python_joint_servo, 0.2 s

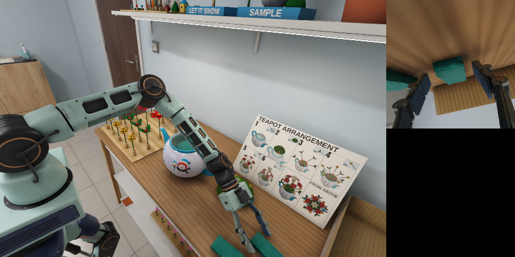R joints -9 80 -44 85 -26 20 -64, 527 -408 29, -1 -79 -62, 100 -2 1, 78. Torso joints 386. Base. Camera 136 -513 666, 54 65 -53, 78 -62 4
arm.servo_j([-0.157, 1.403, -0.766, 1.486, -0.459, 0.356, -1.121])
arm.gripper.move(0.078)
torso.move(0.386)
base.move(0.000, 0.000, 0.000)

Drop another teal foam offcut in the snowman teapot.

arm.servo_j([-0.156, 1.410, -0.766, 1.482, -0.458, 0.352, -1.117])
